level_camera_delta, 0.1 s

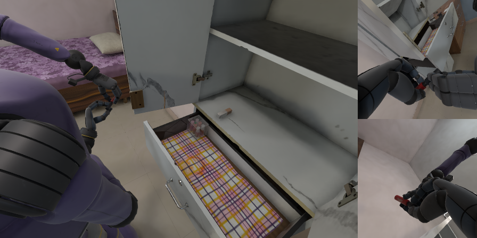R -280 463 554, 70 -12 71, -57 -69 45, 7, tips 19 27 105, 26 49 106, 7 49 106. L -264 456 596, 10 100 1, -99 10 7, 10, tips 15 -24 106, 26 -50 107, 7 -50 107. Camera 639, 3 68 73, 100 -5 0

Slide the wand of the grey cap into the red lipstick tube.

R502501504501500504493t498509497i500496498m500496498 L500500497500500498490t502484496i500512494m500504499
